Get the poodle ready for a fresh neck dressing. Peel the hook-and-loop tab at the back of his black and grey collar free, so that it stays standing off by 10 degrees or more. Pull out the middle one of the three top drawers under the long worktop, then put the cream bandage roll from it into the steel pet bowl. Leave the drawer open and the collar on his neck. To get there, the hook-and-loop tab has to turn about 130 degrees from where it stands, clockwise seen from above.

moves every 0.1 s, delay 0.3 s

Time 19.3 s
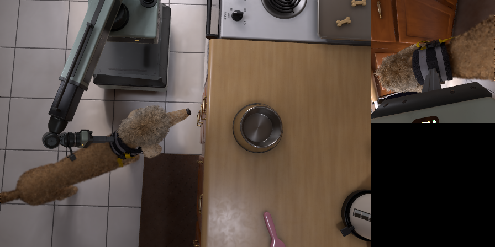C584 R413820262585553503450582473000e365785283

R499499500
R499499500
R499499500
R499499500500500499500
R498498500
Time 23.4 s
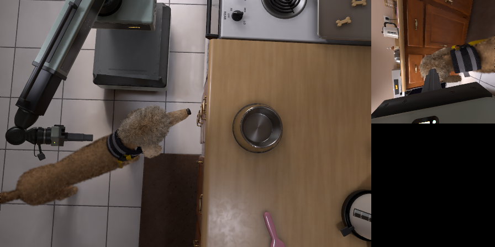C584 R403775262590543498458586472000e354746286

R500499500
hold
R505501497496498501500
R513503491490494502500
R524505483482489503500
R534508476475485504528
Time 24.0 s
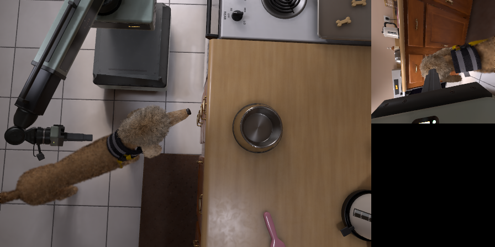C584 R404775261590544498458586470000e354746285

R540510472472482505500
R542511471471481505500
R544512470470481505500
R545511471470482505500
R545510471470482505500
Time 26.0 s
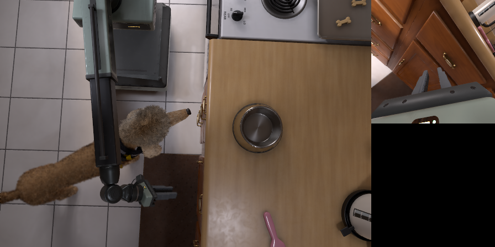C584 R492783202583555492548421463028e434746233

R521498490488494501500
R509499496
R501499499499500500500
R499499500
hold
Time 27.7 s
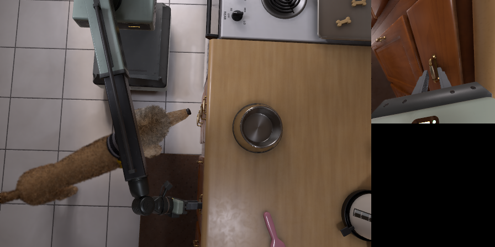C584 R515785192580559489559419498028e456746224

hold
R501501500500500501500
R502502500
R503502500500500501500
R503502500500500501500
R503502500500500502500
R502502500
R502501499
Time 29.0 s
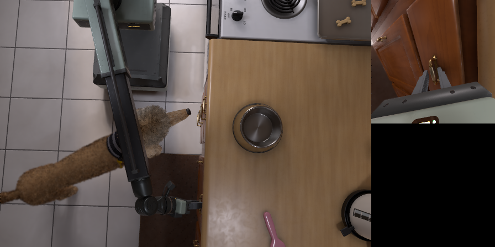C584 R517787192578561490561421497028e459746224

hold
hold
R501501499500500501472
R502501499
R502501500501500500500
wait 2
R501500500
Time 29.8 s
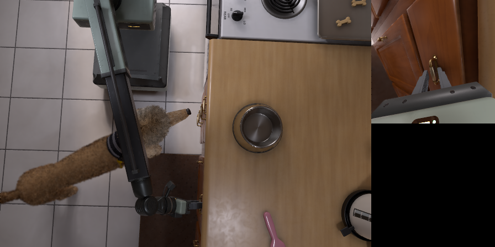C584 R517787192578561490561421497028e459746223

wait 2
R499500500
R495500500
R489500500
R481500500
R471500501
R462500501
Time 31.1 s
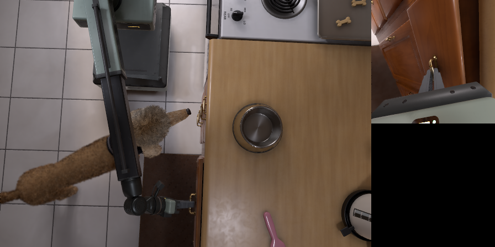C584 R503787193578561490561421498007e445746224

R448500502
R446500502
R446500501
R447500501
R448500501
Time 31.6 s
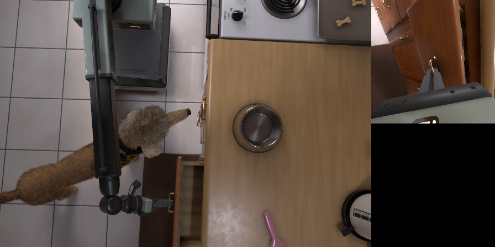C584 R479787194579561490561421498007e423746226

R450500501
R452500501
R455500501
R458500501
R463500500
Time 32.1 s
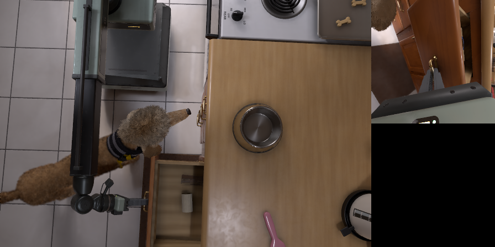C584 R454787195578561491561421498007e401746227

R468500500
R473500500
R478500500
R484500499
R489500499500501500520
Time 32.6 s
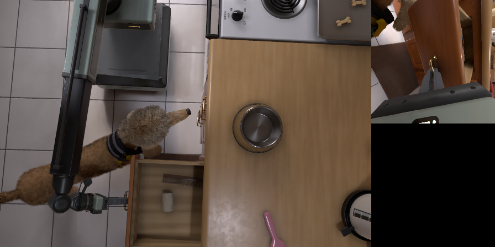C584 R436787196578561491561421498007e386746227

hold
hold
hold
hold
hold
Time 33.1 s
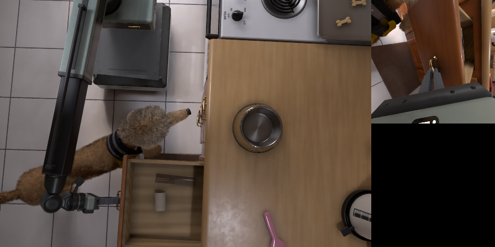C584 R430787196578561491561421498007e382746227

R499499500
R495495501500501498500
R489491502499501495500
R484488502499500494500
R484487502500500493500
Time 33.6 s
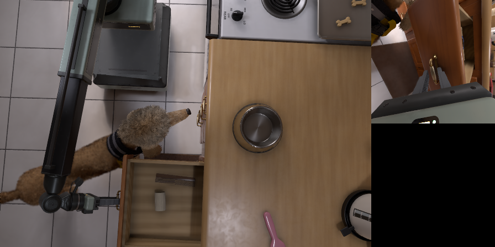C584 R430787196579561490561421497027e381746228

R490491501
R496496501
hold
hold
hold
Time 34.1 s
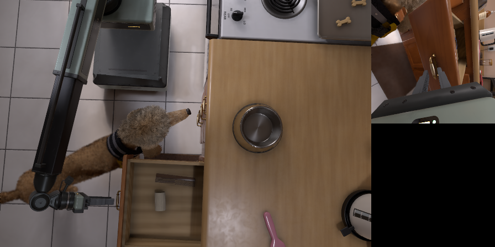C584 R423782197584554489554416497027e373746229

R500499500
R500495500e500495500
R500487500e500487500
R500478500e500480501
R500473500e498477501
R500470500e498477501
R500472500e498477501
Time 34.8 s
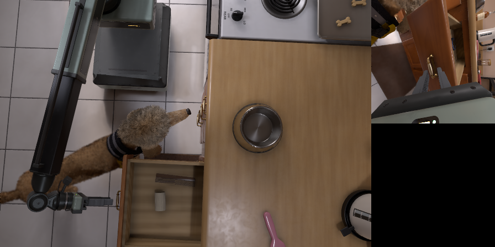C584 R423777197584554489554416497027e373741229

R500475500e500477501
R500480500e502477501
R500488500e502485501
hold
hold
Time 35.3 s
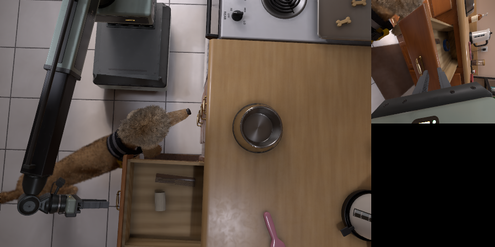C584 R423764197584553489553415497027e373729229

hold
hold
R504497501492496499500
R508494501483492499509
R513492501474488500500
R517492500467485501518
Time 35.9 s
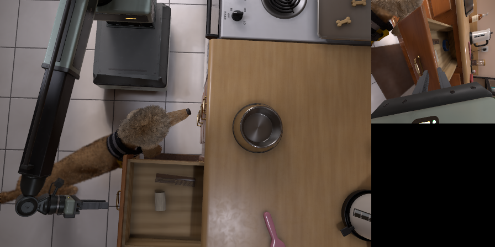C584 R423763197584554489554416498027e373727229

R520493499463484503500
R522496498463485505509
R525500496463485508500
R526503495463485510509
R526506494464486513500
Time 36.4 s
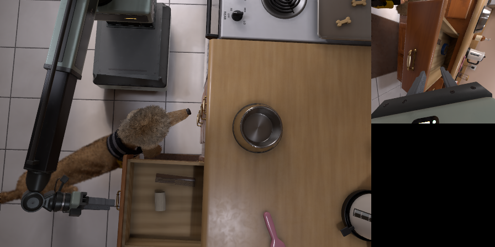C584 R431760197586548482550432554054e380727234

R528509494465486515509
R528512494466486518500
R528514494467486520500
R528515494469486521500
R527516495470485523500
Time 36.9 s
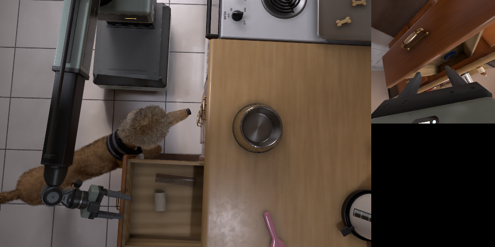C584 R446763194580553472537492593072e397727238

R526517496471484525500
R525517498473484527500
R524517499476483528500
R523516501478483529500
R521515502479482530500
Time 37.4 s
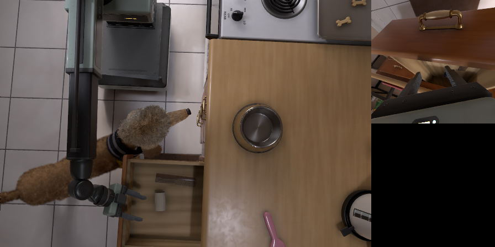C584 R460771191565565460501552585072e419727244

R519513504480481531500
R517511504482480531500
R514509504484480531500
R510507504486480532500
R507503503487481532500
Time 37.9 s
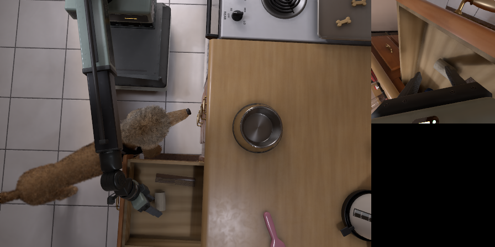C584 R471778192541576450443564551072e442727251

R503500500487481533500
R498497498488482533500
R494495497491485527500
R493495497494490520500
R495496498497495511500
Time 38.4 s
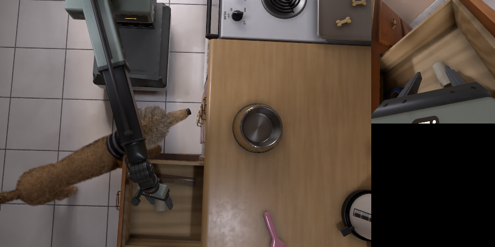C584 R475780193514579441403524509072e460727257

hold
hold
hold
R500500500
R500505500e500504499
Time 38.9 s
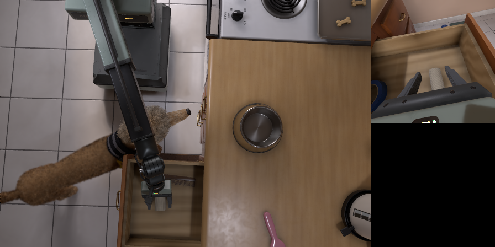C584 R473779192503576435400500496072e464728259

R500513500e500512499
R500521500e500520498
R500526500e500523497
R500528500e500523497
R500525500e500523498
R500519500e500521502
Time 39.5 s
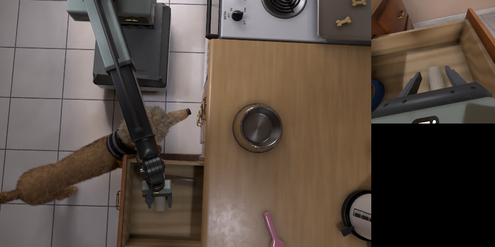C584 R473785192503577436400500496072e464735259

R500511500e500512501
R500503500e500503500
hold
hold
hold
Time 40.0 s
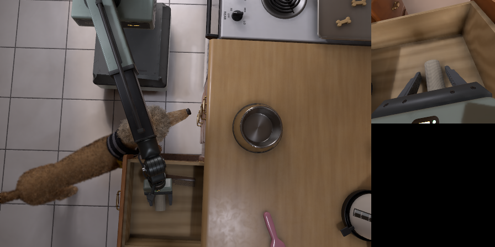C584 R473795192503576436400500496072e464743259

R500500500500500500460
hold
hold
hold
hold
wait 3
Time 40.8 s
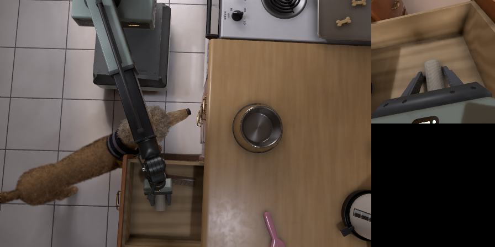C584 R473794192503577436400500496036e464743259

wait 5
R500497500e500496499
R500492500e500492499
R500487500e500486499
R500482500e500482499
R500478500e500479500
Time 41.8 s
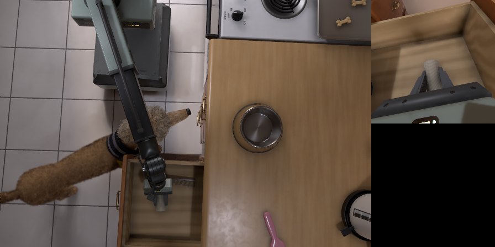C584 R473793192503576436400500496034e464742259

R500474500e500477501
R500471500e500477503
R500472500e500477503
R500473500e500477501
R500473500502500500500e500478501
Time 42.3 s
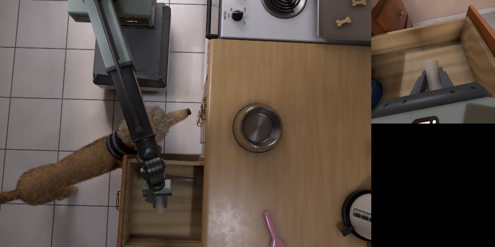C584 R473782192503576435400500496034e464731259

R500474500e500477501
R500474500e500477500
R500475500e500477500
R500474500e500477500
R500474500e500477501
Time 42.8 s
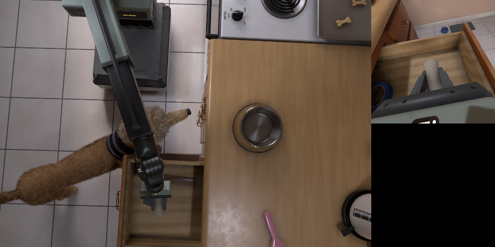C584 R473769192503576434400500496034e464718260

R500472500e500477502
R500473500e500477502
R500473500e500477501
R500474500e500477500
R500475500e500477500
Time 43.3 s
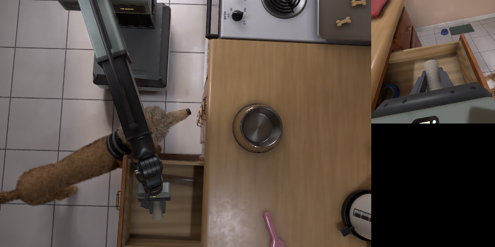C584 R473756192503575434400500496034e464706260

R500474500e500477500
R500474500e500477501
R500473501e500477502
R500473500e500477501
R500474500e500477500
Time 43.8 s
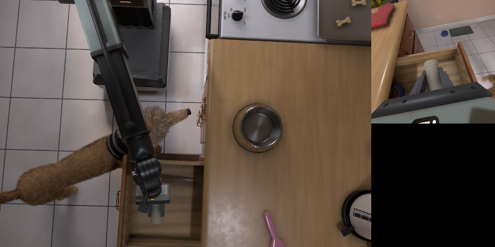C584 R473744192503576435400500496034e464693260

R500475500e500477500
R500477500e500477499
R500480500e500477497
R499485500e500483498
R499491500e500490499
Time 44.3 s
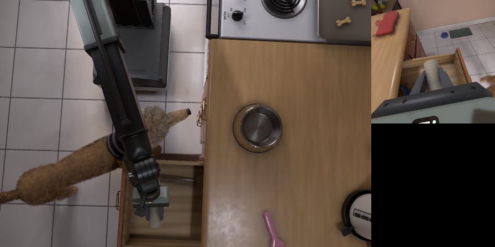C584 R473732192503576435400500496034e464681259

R500496500e500497500
hold
hold
hold
R511500508500498500500
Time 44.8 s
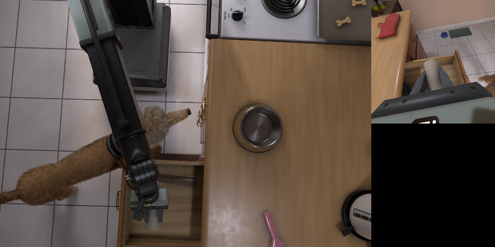C584 R473727192503577436400500496034e464676259

R524500516500496500500
R538500527500494500500
R548499533500493501500
R553499538499492501500
R553498539499491500500
R551498539499491499500
R552498539499491499500
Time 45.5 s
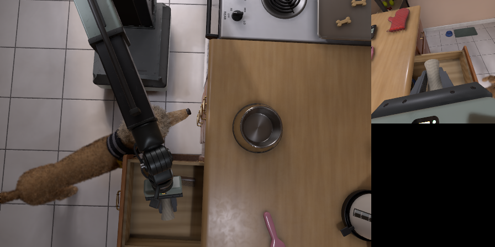C584 R491727204508576436401499487034e478676272

R553498540499491500500
R552498540499491500500
R551498540499490499500
R551499540500490499500
R551500541500491499500
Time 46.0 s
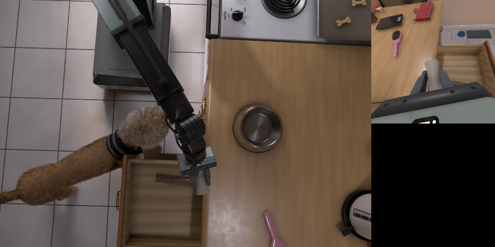C584 R518726225518575436404498471034e495676291

R551501541501491500500
R550501542501490500500
R549502543502490500500
R549502544502490500500
R547503543502491500500
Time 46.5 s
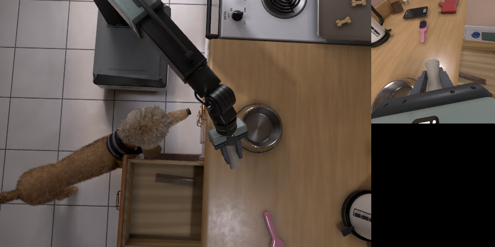C584 R545726246528575440410498456034e511676307

R537503536502493500500
R526502527502494500500
R514501514
hold
hold
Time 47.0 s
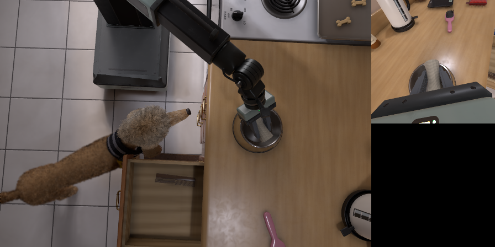C584 R568727267537576447418499443034e525676320

R499500500
hold
hold
R500502500
R500508500e500508500
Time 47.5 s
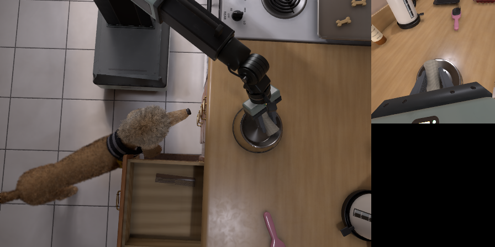C584 R570727270538577448419500441034e526676321

R500517500e500516499
R500524500e501522498
R500528500e502524497
R500529500e502523497
R500527500e501523498
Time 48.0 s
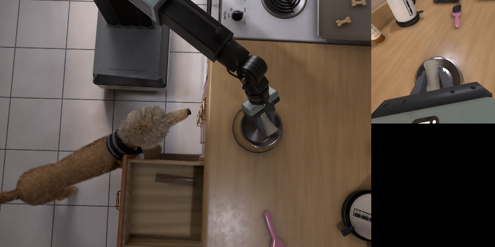C584 R570733270538577448419500441034e526682320

R500521500e499523501
R500513500e498516503
hold
hold
R500499500
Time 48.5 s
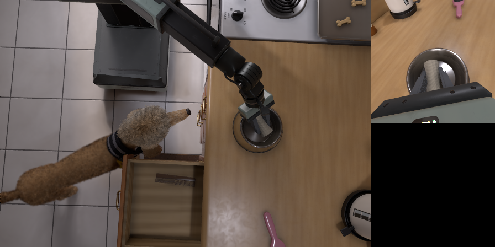C584 R570745270538577448419500441034e526694321

hold
R500500500500500500520
hold
hold
hold
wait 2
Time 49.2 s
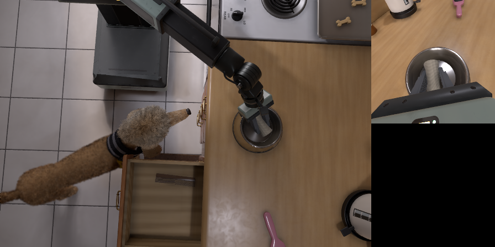C584 R570745270538577448419500441035e526694321

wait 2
R500499500
R500495500e500495500
R500489500e500489500
R500481500e499482500
R500475500e498478501
R500470500e497477503
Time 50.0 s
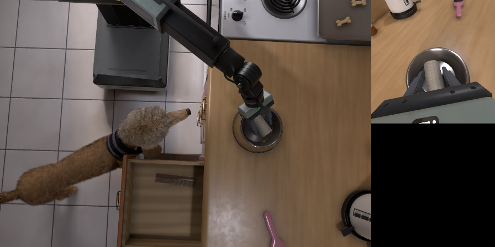C584 R570743270538577448419500441054e526692321

R500471500e497477503
R500473500e498477502
R500473500e499477501
R500473500e499477501
R500474500e499478500
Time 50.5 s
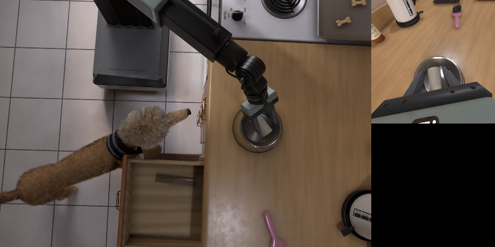C584 R570730269539576447419500441054e525679321

R500474500e500477500
R500474500e499477500
R500476500e500477499
R500481500e502478497
R500489500e501487498
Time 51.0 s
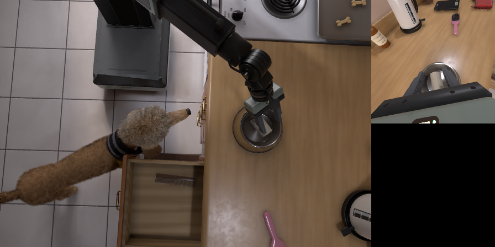C584 R570717270539576447419500441054e525667321

hold
hold
hold
hold
hold
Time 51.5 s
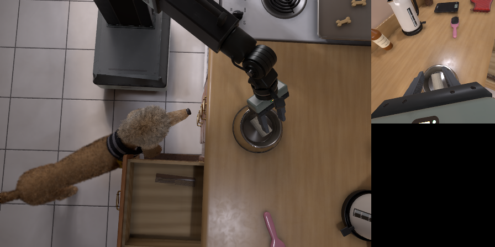C584 R570712270538577448419500441054e526661320

hold
hold
hold
hold
hold
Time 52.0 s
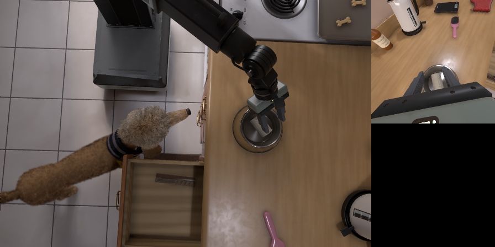C584 R570712270538577448419500441054e526661321

hold
hold
hold
hold
hold
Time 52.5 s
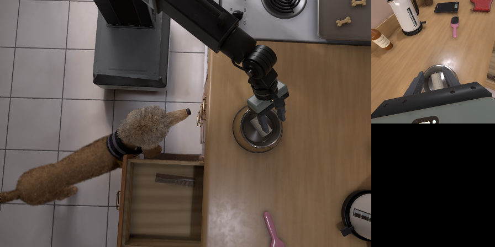C584 R570712270538577448419500441054e526661321

done
